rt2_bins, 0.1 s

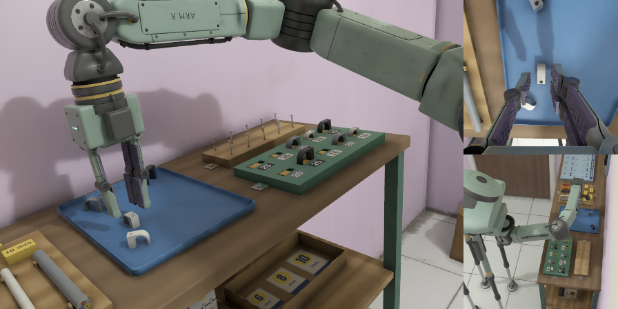R 629 322 47, 0 0 -100, 3 -100 0, 28. Base. Camera 150 525 268, 71 -62 -33, -68 -72 -13

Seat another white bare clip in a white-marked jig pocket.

0 128 128 125 128 128 128 195 128 128 128
